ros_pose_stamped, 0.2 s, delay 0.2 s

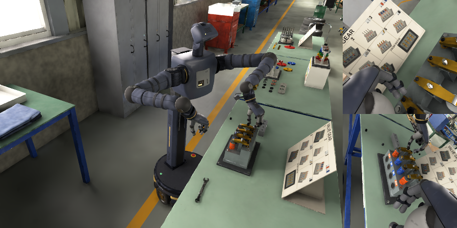R 450 -364 1089, 0 0 -100, 24 97 0, 24, tips 15 27 124, 23 66 126, 7 66 126, -10 40 66, -21 39 59. L 533 18 1028, 0 1 -100, -100 2 0, 28, tips 11 -23 124, 24 -66 125, 7 -67 125, -10 -40 66, -21 -39 60. Base. Camera 1140 -1125 1823, -65 55 -53, 63 77 3
right_pose: {position: {x: 0.4501, y: -0.3641, z: 1.0887}, orientation: {x: -0.122, y: -0.993, z: 0.001, w: 0.002}}
right_gripper: {position: 0.0236}
right_thumb: {thumb_x: 0.0152, thumb_y: 0.0275, thumb_z: 0.1241}
right_index: {index_x: 0.0233, index_y: 0.0662, index_z: 0.1255}
right_middle: {middle_x: 0.0067, middle_y: 0.0659, middle_z: 0.1256}
right_ring: {ring_x: -0.0102, ring_y: 0.0400, ring_z: 0.0660}
right_little: {little_x: -0.0214, little_y: 0.0388, little_z: 0.0594}
left_pose: {position: {x: 0.5326, y: 0.0178, z: 1.0283}, orientation: {x: -0.700, y: 0.714, z: 0.003, w: 0.002}}
left_gripper: {position: 0.0283}
left_thumb: {thumb_x: 0.0113, thumb_y: -0.0233, thumb_z: 0.1243}
left_index: {index_x: 0.0242, index_y: -0.0664, index_z: 0.1254}
left_middle: {middle_x: 0.0067, middle_y: -0.0668, middle_z: 0.1249}
left_ring: {ring_x: -0.0099, ring_y: -0.0401, ring_z: 0.0658}
left_little: {little_x: -0.0214, little_y: -0.0387, little_z: 0.0596}
base: {forward: 0.0000, left: 0.0000, turn_left: 0.000}

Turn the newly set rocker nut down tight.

right_pose: {position: {x: 0.4502, y: -0.3648, z: 1.0881}, orientation: {x: -0.122, y: -0.993, z: 0.000, w: 0.002}}
right_gripper: {position: 0.0234}
right_thumb: {thumb_x: 0.0151, thumb_y: 0.0278, thumb_z: 0.1243}
right_index: {index_x: 0.0233, index_y: 0.0663, index_z: 0.1256}
right_middle: {middle_x: 0.0066, middle_y: 0.0656, middle_z: 0.1254}
right_ring: {ring_x: -0.0103, ring_y: 0.0400, ring_z: 0.0661}
right_little: {little_x: -0.0214, little_y: 0.0394, little_z: 0.0590}
left_pose: {position: {x: 0.5380, y: 0.0041, z: 1.0281}, orientation: {x: -0.700, y: 0.715, z: 0.003, w: 0.002}}
left_gripper: {position: 0.0216}
left_thumb: {thumb_x: 0.0159, thumb_y: -0.0301, thumb_z: 0.1239}
left_ring: {ring_x: -0.0100, ring_y: -0.0402, ring_z: 0.0654}
left_little: {little_x: -0.0212, little_y: -0.0386, little_z: 0.0596}
base: {forward: 0.0001, left: 0.0000, turn_left: 0.000}
